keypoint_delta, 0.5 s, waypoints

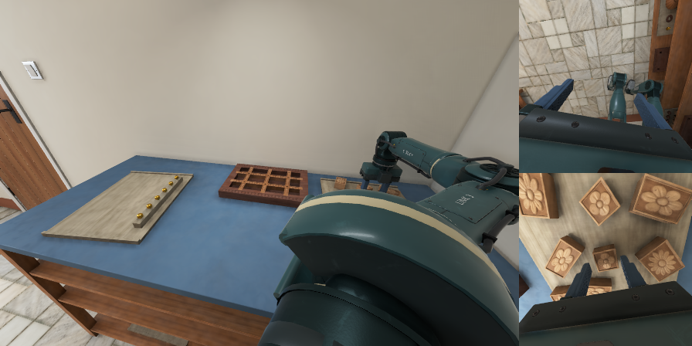R 419 406 546, 0 100 0, 99 0 -16, 53. L -379 321 -179, -1 100 0, 54 1 84, 110. Base. Head -57 30. Camera 469, 0 50 87, 100 0 0

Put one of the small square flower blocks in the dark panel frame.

R501518499500501501500501501 L498500500504499500504501500 B500500500 E501500
